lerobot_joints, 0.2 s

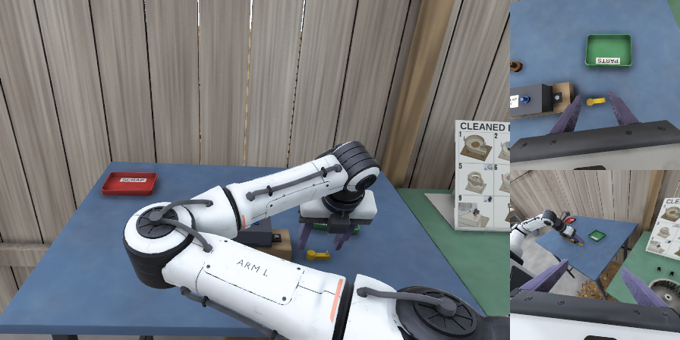R joints 70 40 -18 135 -80 88 45, 334 -54 247, 31 78 -54, 77 -54 -33, 128. L joints 88 89 -74 134 77 -90 -114, 396 392 40, 39 16 -91, 37 -93 0, 64. Torso joints 251. Camera -232 334 520, 84 28 -46, 34 -94 6
{"right_j1.pos": 70.0, "right_j2.pos": 40.4, "right_j3.pos": -18.1, "right_j4.pos": 135.4, "right_j5.pos": -79.8, "right_j6.pos": 88.4, "right_j7.pos": 45.2, "right_grip.pos": 100, "left_j1.pos": 88.2, "left_j2.pos": 88.8, "left_j3.pos": -74.5, "left_j4.pos": 134.1, "left_j5.pos": 76.6, "left_j6.pos": -89.7, "left_j7.pos": -114.2, "left_grip.pos": 50, "t1.pos": 250.7}

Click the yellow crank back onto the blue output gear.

{"right_j1.pos": 70.0, "right_j2.pos": 40.4, "right_j3.pos": -18.1, "right_j4.pos": 135.4, "right_j5.pos": -79.8, "right_j6.pos": 88.4, "right_j7.pos": 45.2, "right_grip.pos": 100, "left_j1.pos": 85.7, "left_j2.pos": 89.3, "left_j3.pos": -76.1, "left_j4.pos": 135.0, "left_j5.pos": 73.7, "left_j6.pos": -86.9, "left_j7.pos": -113.1, "left_grip.pos": 45, "t1.pos": 250.7}
